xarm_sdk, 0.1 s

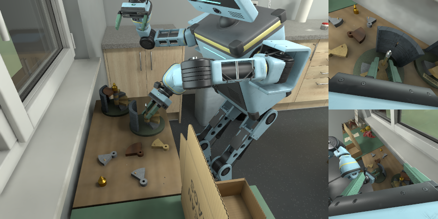R 488 -208 408, 46 67 -58, 82 -57 0, 110. L 500 -6 62, 76 15 -63, 19 -98 -1, 25. Base. Camera 752 765 639, -34 -76 -56, -91 41 0
right.set_servo_cartesian([488.1, -207.7, 407.7, -179.6, -54.8, 55.0])
right.set_gripper_position(850)
left.set_servo_cartesian([499.9, -5.7, 62.3, -179.5, -50.8, 10.4])
left.set_gripper_position(194)
base.move(0.0, 0.0, 0.0)

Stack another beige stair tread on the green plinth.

right.set_servo_cartesian([487.7, -207.7, 407.8, -179.6, -54.8, 55.0])
left.set_servo_cartesian([499.5, -6.5, 55.3, -180.2, -50.6, 10.9])
left.set_gripper_position(0)
